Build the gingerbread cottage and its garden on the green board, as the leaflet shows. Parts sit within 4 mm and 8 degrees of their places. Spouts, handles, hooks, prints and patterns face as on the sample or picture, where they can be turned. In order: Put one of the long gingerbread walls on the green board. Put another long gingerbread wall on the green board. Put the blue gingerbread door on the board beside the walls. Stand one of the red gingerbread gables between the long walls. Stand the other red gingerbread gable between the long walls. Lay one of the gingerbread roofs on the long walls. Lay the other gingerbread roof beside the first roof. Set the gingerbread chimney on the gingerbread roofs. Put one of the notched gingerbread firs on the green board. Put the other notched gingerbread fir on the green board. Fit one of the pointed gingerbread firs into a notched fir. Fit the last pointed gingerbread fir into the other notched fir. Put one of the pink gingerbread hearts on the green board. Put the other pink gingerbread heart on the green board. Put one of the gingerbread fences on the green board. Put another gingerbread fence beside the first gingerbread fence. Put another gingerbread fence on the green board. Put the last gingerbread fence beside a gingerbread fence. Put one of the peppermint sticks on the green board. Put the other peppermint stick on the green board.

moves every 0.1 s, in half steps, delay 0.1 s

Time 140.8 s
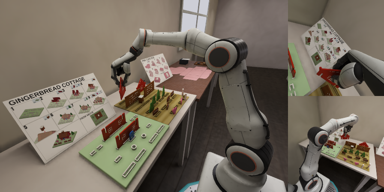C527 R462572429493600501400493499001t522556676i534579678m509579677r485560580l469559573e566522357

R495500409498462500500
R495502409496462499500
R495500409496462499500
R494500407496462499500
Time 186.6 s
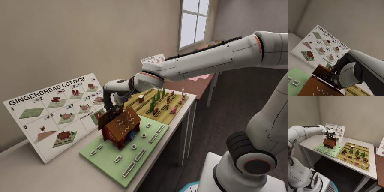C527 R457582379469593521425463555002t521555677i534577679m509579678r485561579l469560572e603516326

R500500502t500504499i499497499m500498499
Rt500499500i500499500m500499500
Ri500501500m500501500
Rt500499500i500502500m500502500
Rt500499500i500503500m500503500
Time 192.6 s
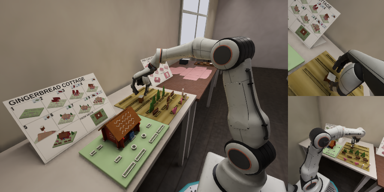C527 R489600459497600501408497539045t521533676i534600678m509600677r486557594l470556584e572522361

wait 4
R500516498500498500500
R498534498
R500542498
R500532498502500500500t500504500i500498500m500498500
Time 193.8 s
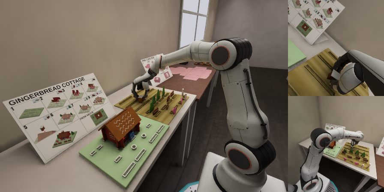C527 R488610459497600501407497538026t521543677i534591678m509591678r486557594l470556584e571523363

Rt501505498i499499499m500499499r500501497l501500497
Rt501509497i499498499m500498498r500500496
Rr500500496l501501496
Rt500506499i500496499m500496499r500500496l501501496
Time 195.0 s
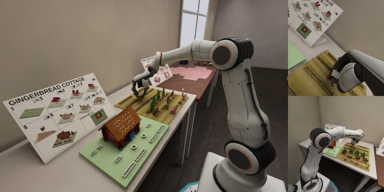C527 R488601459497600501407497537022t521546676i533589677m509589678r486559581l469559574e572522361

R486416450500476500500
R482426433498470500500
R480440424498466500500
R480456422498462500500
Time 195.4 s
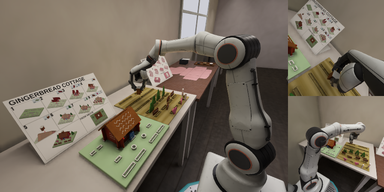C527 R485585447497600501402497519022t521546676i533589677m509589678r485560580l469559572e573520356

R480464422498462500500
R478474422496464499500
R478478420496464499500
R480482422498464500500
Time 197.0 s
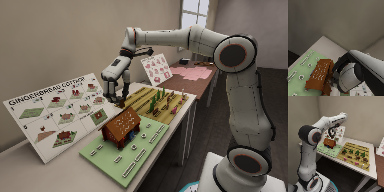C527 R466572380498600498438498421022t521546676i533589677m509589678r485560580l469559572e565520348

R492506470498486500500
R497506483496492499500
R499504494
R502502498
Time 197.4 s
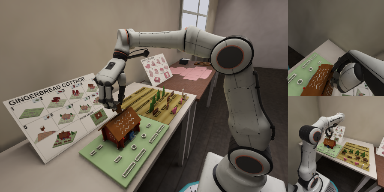C527 R465573374499600498446498416022t521546676i533589677m509589678r485560580l469559572e563520348

hold
hold
hold
hold
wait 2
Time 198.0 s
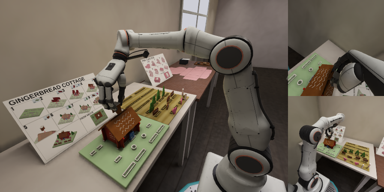C527 R465573374499600497446497416022t521546676i533589677m509589678r485560580l469559572e563520348

hold
R504498501
hold
R502498500
hold
Rm499495498r500501499
hold
R504500499502498502500
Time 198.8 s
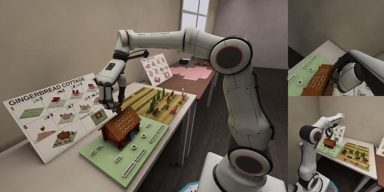C527 R465573374499600497446497416022t521546676i533589677m509589677r486560580l469559572e563520348

R507504497503498505500
R509510496505498505500
R511514494507496508500
R511516494507496508500
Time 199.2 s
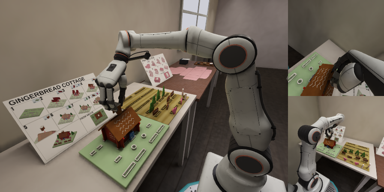C527 R465575374497600499447497415022t521546676i533589677m508588677r486561579l469559572e565519346

R509514496503498505500
R504514499502498502500
R502510500
hold
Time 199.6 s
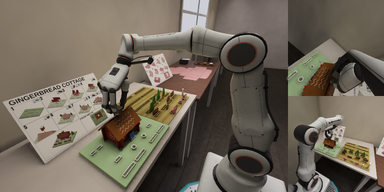C527 R466578373493600502449498414022t521546676i533589677m508588677r486561579l469559572e568518344

R502504500
hold
hold
Rt500506499i500498500m500497499
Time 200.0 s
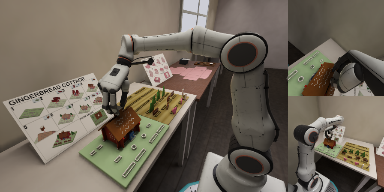C527 R467579373493600502449498414022t521546676i533589677m508588677r486561579l469559572e568518344

R500500500t500502500i500499500m500499500
Rt500499500i500501500m500501500
Rt500499500m500501500
Rt500498500i500502500m500502500
Rt500498500i500503500m500503500
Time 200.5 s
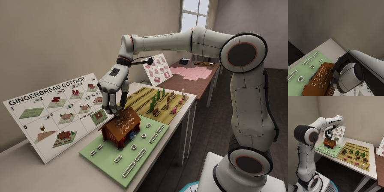C527 R466579373493600502449498414025t521543676i533591677m508590677r486561579l469559572e568518344

Rt500494500i500506500m500506500r500499502l500499502
Rt500493500i500506500m500507500r500496504
Rr500498508l501497507
Rt501497500r500499506l501499504
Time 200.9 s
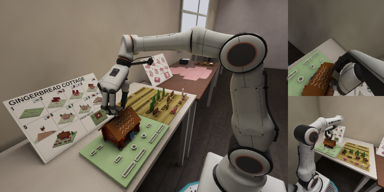C527 R466579373493600502449498414039t521537676i533597677m508597677r486557584l469557575e568518344

R504496501r500500504l501498508
R504480501r500500503
R502460500m501501501r500500503l501499505
R503438503500502500500r500500503
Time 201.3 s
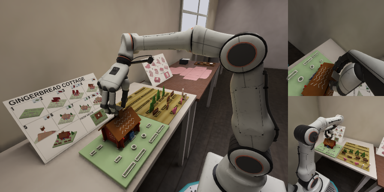C527 R466575373493600502449498414041t522536676i533597677m509598678r486558590l469555583e568518344

R507422508502506500500t500499500r500500503
R518424522504516501500r500500503
R528440539506526501500t500502501i500499501m500497500
R534472550507532504500t500508501i500493501m500494500
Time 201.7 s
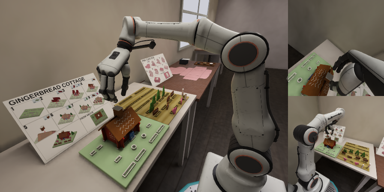C527 R470560378493600505440500420041t521535676i533598678m509598678r486558593l470555584e570518344

R536498553507534504500t500506500i500491500
R536516553508534502500t500506500m500494500
R536524553510534502500t500501499i500499499m500499499
R536528553510534502500t500505499i500498500m500498499r500500499l500500499
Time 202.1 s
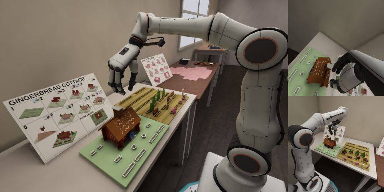C527 R477562390493599512421502439026t522543677i533589678m509591678r486558593l470555584e579515338

R536528553509534504500t500502500i500499500m500497500r500499500l500500501
R534528552512534503500t500502500i500499500m500498500l501500500
R536528553512534503500t500505499i500498499m499497499r500500497l501501498
R536528553510534502500t499500500i500500501m500499500r500500501l501500500
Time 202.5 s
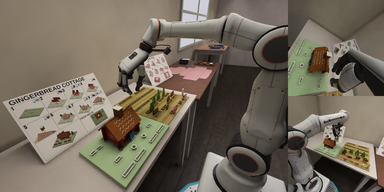C527 R483567401495598519409504458022t522545676i533588678m509589678r486557593l470555584e584515334

R536528553510534502500i500500501r500500501l500500501
R534528552512534503500t500497501
R534528552512534503500
R534528552510534502500
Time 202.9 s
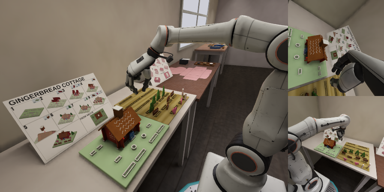C527 R492574415500596527401503487022t521545677i533588678m509588678r486557594l470555585e590515328

R534528552510534502500
R533530554512534503500
R533530554512534503500
R531530554512534503500
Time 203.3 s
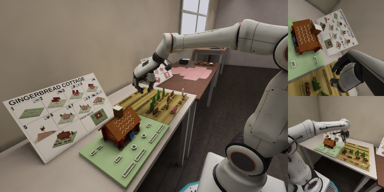C527 R498580425505595531400502510022t521545677i533588678m509588678r486557594l470555585e592515326

R531532554512536503500
R533532554510534502500
R533532554510534502500
R528534549510532502500
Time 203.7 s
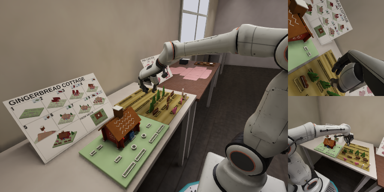C527 R505587438511593535407498536022t521545677i533588678m509588678r486557594l470555585e592515325

R524532540510526500500
R518526530508518500500
R512520521506514499500
R508514510
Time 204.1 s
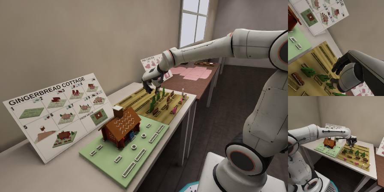C527 R511593447517591537415495553022t521545677i533588678m509588678r486557594l470555585e590515328

R503508503
R502502500502500500500
hold
R500500500
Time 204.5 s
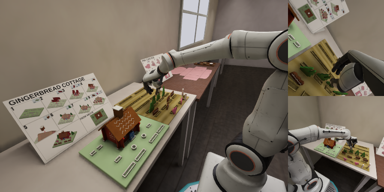C527 R511594447517591538416494553022t521545677i533588678m509588678r486557594l470555585e590515328

hold
hold
hold
hold
hold
R500500498
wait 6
R500514500498498500500
R498530500
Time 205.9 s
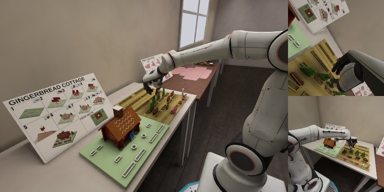C527 R511595447517591538416494553022t521545677i533588678m509588678r486557594l470555585e590515328

R498548500500498500500
R500552498
R502544498
R502528500t500504500i500496500m500497500
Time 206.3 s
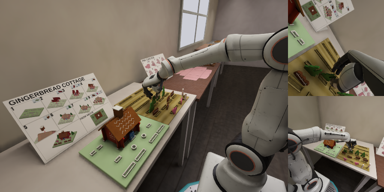C527 R510605447517591537415495552022t521545677i533588678m509588678r486557594l470555585e588515331

R500514500t500506500i500494500m500495500
R500506498t500506500i500493500m500495500
R500502498t500505500i500493500m500495500
Rt500505500i500493499m500495500
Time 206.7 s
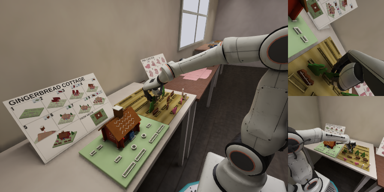C527 R510608447517591537415494552010t522550677i534581679m509583678r486557594l470555585e587515331

Rt500505500i500493499m500495500
Rt500505500i500497500m500495500
Rt500502499i500499500m500499500
R502500500t500506498i499497499m499499499r500500499l500500499
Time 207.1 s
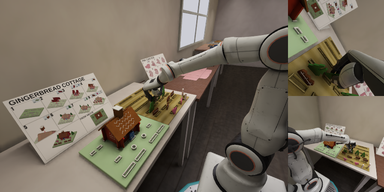C527 R510608447517591538415494552003t521553678i534576679m509578679r486557594l470555585e588515331

R502498500t501510497i499495498m499497498r500500496l501500496
R502482500t501512496i498494497m499496497
R500462500m500496498r500500496l501501496
R498442498r500500496l501501496
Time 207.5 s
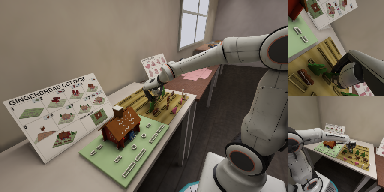C527 R510606447517591538415494552001t521555677i534577678m509578677r486557590l470556581e588515330

R496426491t501508498i499494498r500500496
R486410481t501506498i499495498m500497499r500501496l500501497
R476404468498500500500r500501496l500501497
R465412452t501508497i499494498r500501496l500501497
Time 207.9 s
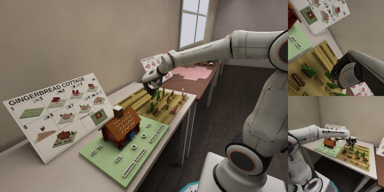C527 R509592445517591538415494552002t521555677i534577678m509578678r486557585l470557577e591515327

R458422440t501510497m500496498r499501497l500501497
R450434430498500502500r499501498
R445448425r499502498l500501498
R442460420m499496498
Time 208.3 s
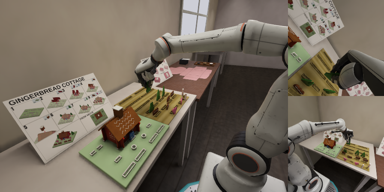C527 R498573430516592537415494552001t521555676i534576678m509578678r486558581l469558573e595515324

R438468415496502499500i498494498r500502499l500501499
R437476413496502501500
R437482415
R438484415
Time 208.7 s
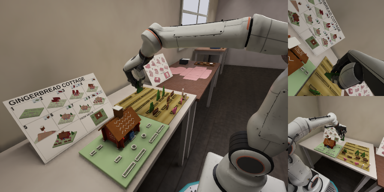C527 R485567412516592535416494553001t521555676i533577678m509578677r486560580l469560572e595515326

R437484413496500501500
R437482413
R437484413
R439484413498500502500
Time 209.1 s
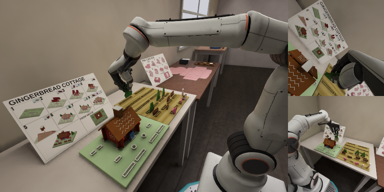C527 R471563393516593534416495554001t521555676i533577678m509578677r486560580l469560572e590514329

R439486413496500501500
R437492413
R437502415
R438518415498500502500
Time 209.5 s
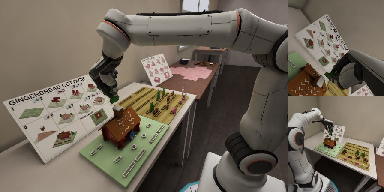C527 R458561373516593533416495554001t521555676i533577678m509578677r486560580l469560572e579515330

R443534420
R450554428496500501500
R458572440
R468588456
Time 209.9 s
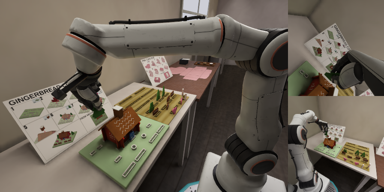C527 R447568358515593532416495554001t521555676i533577678m509578677r486560580l469560572e570516329

R480596469
R489596483
R496586491
R500568498497500503500
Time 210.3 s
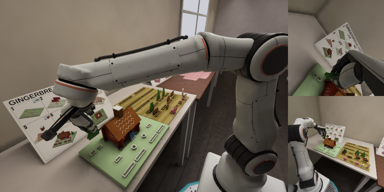C527 R441591350516594532416496554001t521555676i533577678m509578677r486560580l469560572e563518327

R502544500
R504522501
R504510501t501508498m500497499r499501499
Rt501506498m500498499
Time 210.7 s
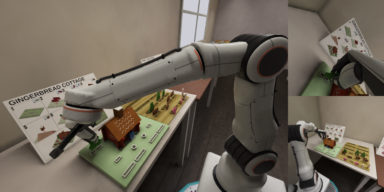C527 R440600349515594531416495554001t521555676i533577678m509578677r486560580l469560572e562519327

Rr500501500
R502498500i499495498
Rl501499501
hold
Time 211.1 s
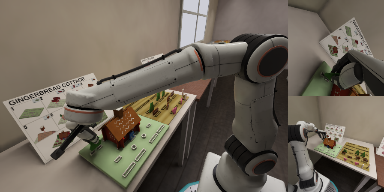C527 R440600349514594530416495554002t521554676i533576678m509578677r486561580l469560572e562519327

hold
hold
hold
R503498503
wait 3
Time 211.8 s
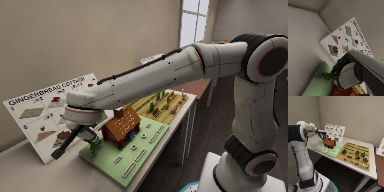C527 R440600349514594530416495554002t521554676i533576678m509578677r486561580l469559573e563518327

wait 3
R500504500503504503500
R498512498505508505500
R500518498503508505500
R502516500499504504500t501508498i499494498
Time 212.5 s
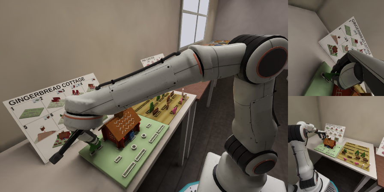C527 R440603349513594532419492558002t521554676i533576678m509578677r486561580l469559573e561519326

R502510502t501507498i499495498l500501500
R503506503
R504504501502498498500
R504502501505498497500l501500500
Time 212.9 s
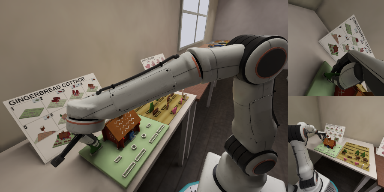C527 R440605349513594532419491558002t521554676i534576678m509578677r486561580l469560573e561519326

R500504498507500495500
R497506495509500496500
R497506495507500495500
R501504496505500495500
